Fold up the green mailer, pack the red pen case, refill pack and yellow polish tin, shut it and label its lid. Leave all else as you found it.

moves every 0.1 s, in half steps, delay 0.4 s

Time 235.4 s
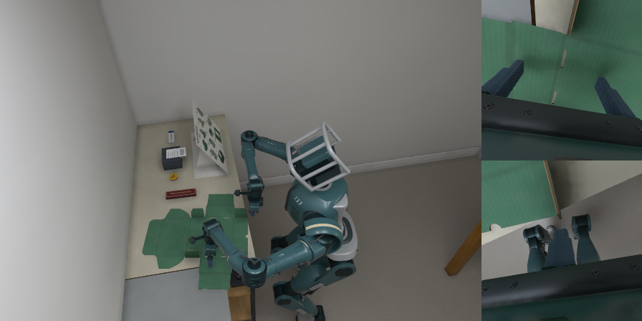C544 R502858521493600500502500600000e501798596 L455860466491600501501499600110e503789406

L502500500
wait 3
L504522506
L506542508
L504544508496500500500
R498500502 L500528502490500500500
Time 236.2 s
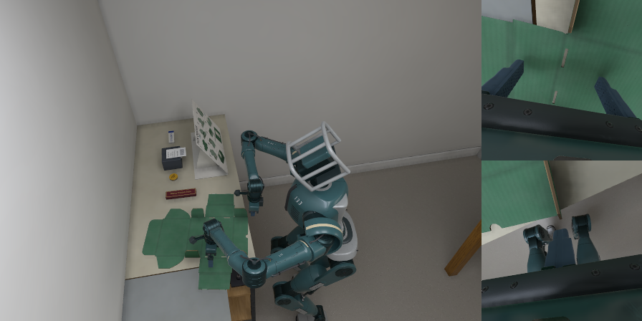C544 R502858521493600500502500600000e501798596 L455860466491600500501500600110e503789406

R486504506 L500534502486500500500
R472506508500498500500 L500542500484500498500
R468494506
R472480502 L502546498
R476470500500500498500
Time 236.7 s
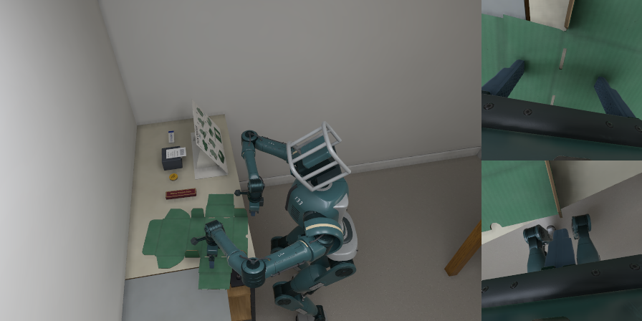C544 R503857521493600500502500600000e501798596 L456864467491600499501501600109e502791408

R476468502
R472468502500500494500
R466470502500502492500
R454470502500500486500 L502544498
R444472502500500482500
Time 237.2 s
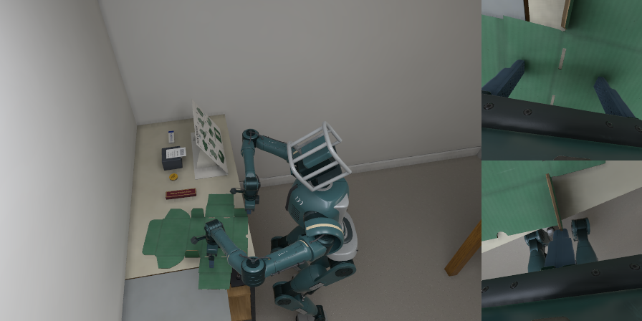C544 R497855522493600500501500600000e502797597 L456864467490600498502503600108e502791408

R432478502500500480500
R426488502500500480500
R424502502500500480500
R426516502500500480500
R430528502500500482500
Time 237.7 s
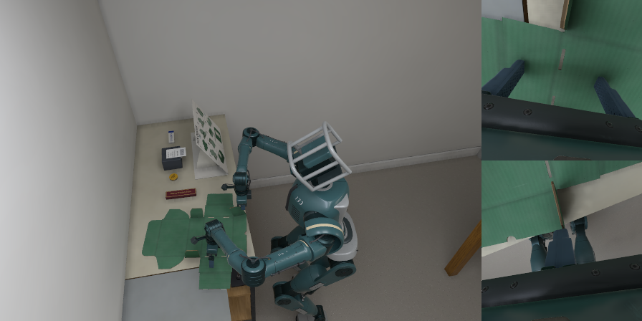C544 R491846523501600500501500600000e501794596 L455864467490599498502502600109e501791408

R438536504500500486500 L502544496484500500500
R460532504500500492500 L502544496484500518500
L502542496484500536500
L502542496486500546500
R496514500 L502542496486502542500
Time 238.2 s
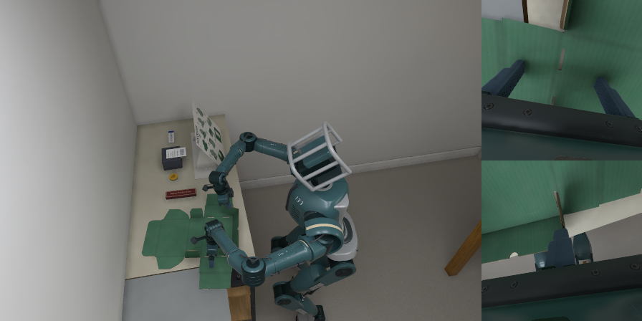C544 R472844523521598499501500600000e497796588 L455864467490599498502502600109e501791408

R496496500 L500542496486502526500e492506512
R486480498500500502500 Le486506522
R450486480500500514500
R408504461500500526500
R382522459502500534500
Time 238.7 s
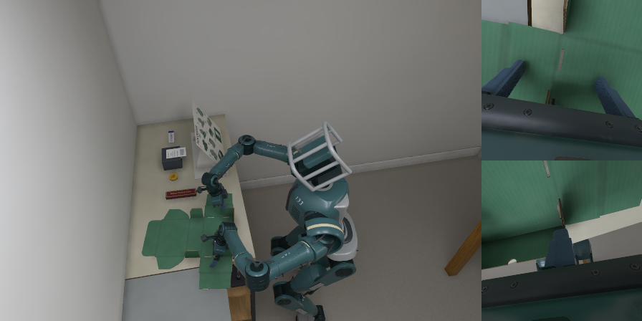C544 R468845523524597499501501600000e496797585 L455863467460592498502503600109e505790403

R376526467502500536500
R374528481500500536500
R372530491500500536500
R370532497500500536500
R378534503500500534500
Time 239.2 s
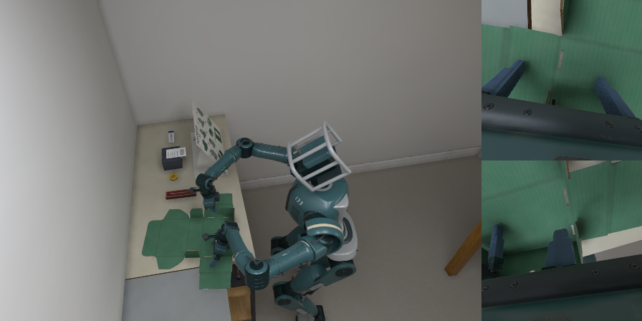C544 R456844518512599499501500600000e494795576 L455863468458591497503505600109e505788404

R418542532500500526500
R462544560500500518500
R488532552
R496514520498500504500
hold
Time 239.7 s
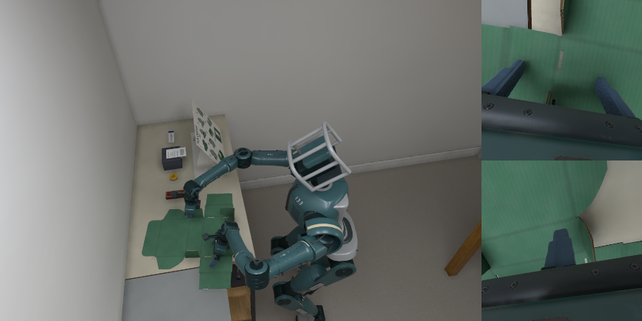C544 R421851515479598500501500600000e492798561 L455863468458591497503505600109e505788404

R496506500
hold
hold
R494506500
R492508498
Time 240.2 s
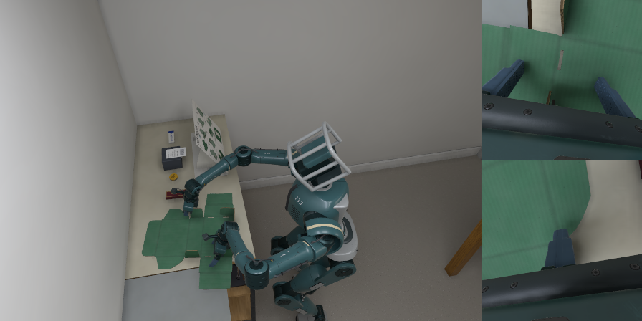C544 R417856523470595500501501600000e492801569 L455863468458591497503505600109e505788404

hold
hold
R496506502
hold
R498506502502500498500
R504508502502498486500
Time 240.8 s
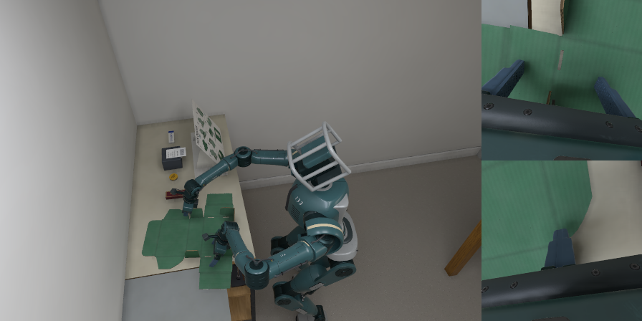C544 R417857523470595500501501600000e492801568 L455863468458591497503505600109e505788404

R512508502500496476500
R518498500500496480500
R520484500500498490500
R518472500500500498500
R516470502500500502500
R518472500500500504500
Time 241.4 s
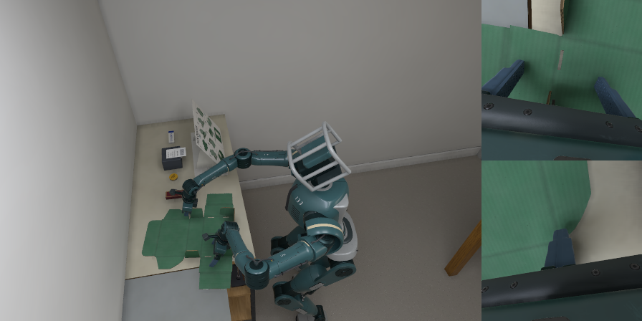C544 R417857524476597500500500600000e492802565 L455863468458591497503505600109e505788404

R524474500500500506500
R536472500500500512500
R548470502500500518500e518468568
R560478500498500520500
R564488500498500520500
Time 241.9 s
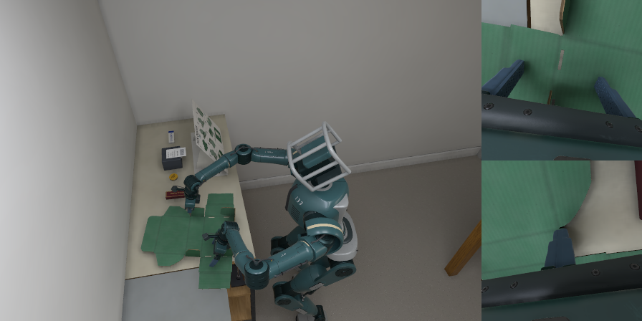C544 R423850524480598500499500600000e493798570 L456863468459591497503505600109e505788404

R568504500500500520500
R568516502500500518500
R566530502500500516500
R558540504500500512500 L500546490492494506485
R536538502 L498542488496494504500
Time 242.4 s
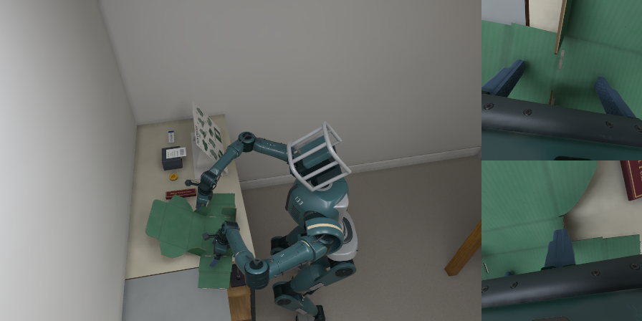C544 R436843524463593499499500600000e497791587 L456863468459591498504504600110e505788404

R512528502 L498534482498492504474
R496518500500502498500 L496528476502492506500
L494520476504494508460
L494520484504496510460
L492520490502498510460
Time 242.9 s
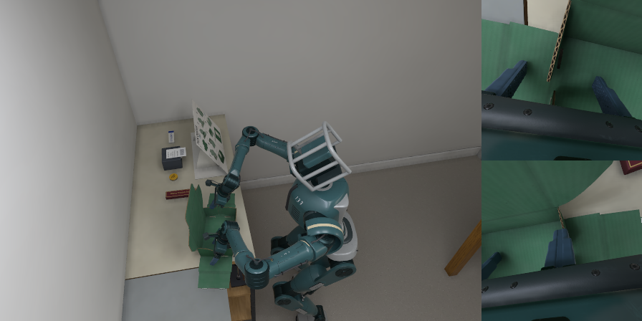C544 R451845524449586499499500600000e501792596 L456863469459591498504504600101e505788404

L494520494500502508460
L494520494500502508460
L496520494500502508460
L496522492500502508464
hold
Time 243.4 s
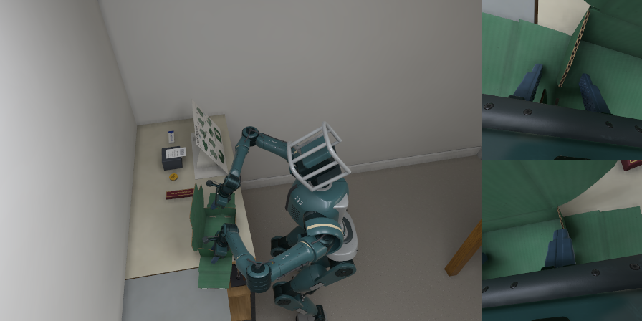C544 R452846524449586499499500600000e501792596 L456863466460592499498500600058e506789401

L496524492502502506500
hold
R494512500
R494488496
R494462498500500498500
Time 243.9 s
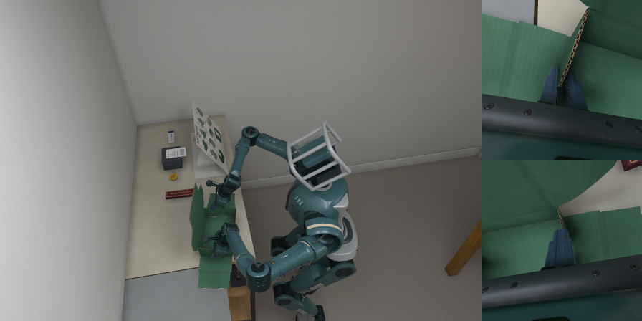C544 R452846524449586499499500600000e501792596 L456863466459591499498501600009e506789401

R504466532500500488500
R518496578500500476500
R525518608500500470500e548508574
R525526610502500468500e550510570
R519536606502500464500e544514556
